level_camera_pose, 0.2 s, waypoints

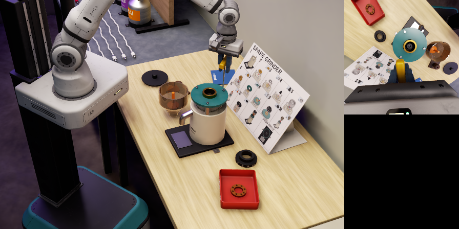R 189 1031 1480, 1 100 0, -90 1 44, 16. Base. Camera 1343, 0 64 76, 100 0 0
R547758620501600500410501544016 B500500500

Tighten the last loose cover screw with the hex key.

R545757620501600500400501504000
